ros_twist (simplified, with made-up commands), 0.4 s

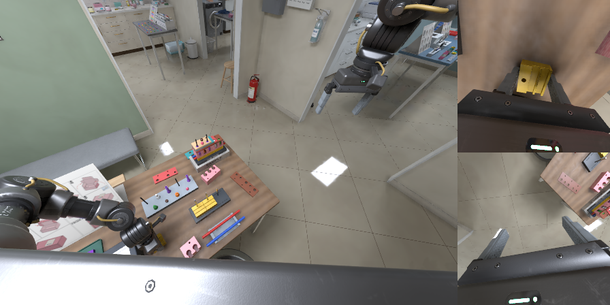R 560 -337 1315, 0 0 -100, 0 100 0, 110. L 225 333 819, 0 0 -100, -71 -71 0, 58. Base. Camera 126 3 1620, 62 3 -78, 4 -100 0

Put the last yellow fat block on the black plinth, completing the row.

right_twist: {linear: {x: 0.000, y: 0.000, z: 0.000}, angular: {x: 0.00, y: 0.00, z: 0.00}}
right_gripper: {position: 0.110}
left_twist: {linear: {x: 0.001, y: -0.001, z: 0.016}, angular: {x: 0.00, y: 0.00, z: 0.00}}
left_gripper: {position: 0.043}
cmd_vel: {linear: {x: 0.000, y: 0.000}, angular: {z: 0.000}}
